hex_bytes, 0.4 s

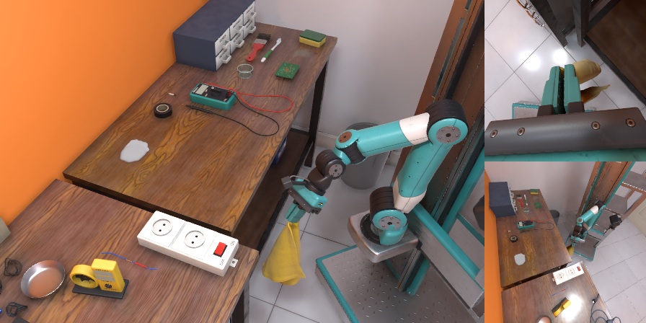R 139 969 764, -53 77 -37, -54 3 84, 4. Camera 1632, 0 70 72, 100 1 0

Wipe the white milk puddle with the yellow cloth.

91B7F26AE800800800FB7
